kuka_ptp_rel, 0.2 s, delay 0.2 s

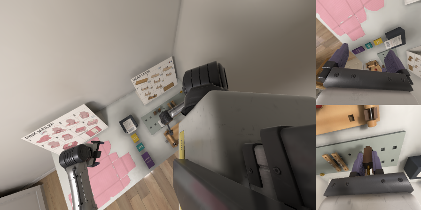R joints -35 29 -25 117 7 -73 86, 123 -233 125, 0 0 -100, 78 63 0, 21. L joints 51 13 -69 87 51 -97 64, 498 4 328, 0 0 -100, 0 -100 0, 94. Torso joints 732. Base. Head -86 69. Camera 164 -56 976, 3 -36 -93, -100 -7 0

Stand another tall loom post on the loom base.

R: PTP_REL {A1 -1.60, A2 -1.39, A3 -1.79, A4 -2.44, A5 -3.42, A6 3.01, A7 1.56}
R: GRIP(0.1)
L: PTP_REL {A1 0.09, A2 -0.05, A3 0.04, A4 -0.05, A5 0.04, A6 -0.04, A7 -0.02}
